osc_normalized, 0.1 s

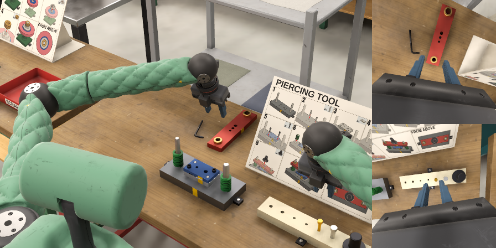R 627 -274 181, 30 -1 -95, -5 -100 0, 26. L 856 167 138, 34 0 -94, -1 -100 0, 46. Camera -406 -550 1149, 67 45 -59, 52 -85 -4

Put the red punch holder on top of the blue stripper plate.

[0.000, 0.000, 0.000, 0.000, 0.000, 0.000, 0.52, 0.121, -0.026, -0.073, 0.000, 0.000, -0.022, 0.16]
